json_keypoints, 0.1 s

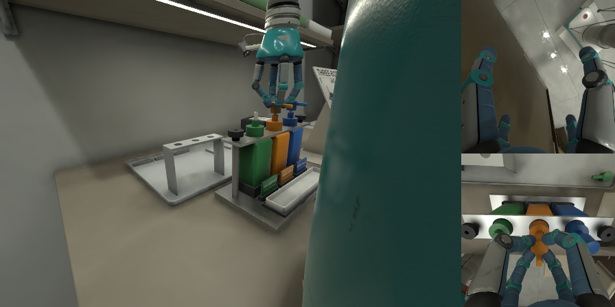R 243 -466 186, 0 -2 -100, -85 -52 1, 15, tips 0 -13 121, 16 0 121, 0 16 121, -13 0 122. L 359 397 278, 0 0 -100, 0 -100 0, 126, tips 0 73 123, 73 0 123, 0 -73 123, -73 0 123. Base. Head -60 20. Camera 123 -80 223, 47 -81 -35, -86 -51 0
{"right": {"points": [243.0, -464.3, 305.7, 258.2, -457.1, 185.6, 228.1, -475.5, 185.9], "thumb": [0.0, -13.0, 121.0], "index": [15.7, 0.0, 121.2], "middle": [0.0, 15.6, 121.3], "ring": [-12.9, 0.0, 121.8]}, "left": {"points": [358.9, 397.1, 398.1, 358.5, 324.0, 278.1, 358.7, 470.1, 278.0], "thumb": [0.0, 72.7, 123.1], "index": [72.8, 0.0, 123.1], "middle": [0.0, -72.8, 123.1], "ring": [-72.8, 0.0, 123.1]}, "base": [0.0, 0.0, 0.000], "head": [-1.039, 0.357]}

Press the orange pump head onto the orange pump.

{"right": {"points": [243.0, -464.3, 306.2, 256.2, -458.3, 186.1, 230.2, -474.2, 186.3], "thumb": [0.0, -14.1, 121.0], "index": [15.8, 0.0, 121.3], "middle": [0.0, 15.7, 121.4], "ring": [-13.0, 0.0, 121.8]}, "left": {"points": [358.6, 397.2, 397.8, 358.2, 324.1, 277.9, 358.4, 470.2, 277.8]}, "base": [-0.1, 0.0, 0.000]}
